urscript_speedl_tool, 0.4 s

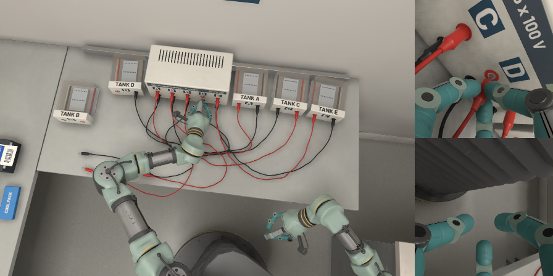R 221 1157 -43, -57 76 -31, -75 -32 58, 25, tips 0 -20 147, 18 11 147, -18 10 146. L -24 1169 436, 13 45 88, 6 -89 45, 7, tips 0 9 146, 11 -6 145, -12 -6 145. Base. Camera 1242, 0 97 25, 100 0 0

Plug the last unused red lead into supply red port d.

speedl(in_tool([0.001, 0.000, 0.000, 0.00, 0.00, 0.00]), a=5) # right
rq_move(208) # right
set_thumb([0.000, 0.000, 0.000]) # right
set_index([0.000, 0.000, 0.000]) # right
set_middle([0.000, 0.000, 0.000]) # right
speedl(in_tool([0.000, 0.007, 0.014, 0.00, 0.00, 0.00]), a=5) # left
rq_move(255) # left
set_thumb([0.000, 0.000, 0.000]) # left
set_index([0.000, 0.000, 0.000]) # left
set_middle([0.000, 0.000, 0.000]) # left
set_base([-0.001, 0.000, 0.001])
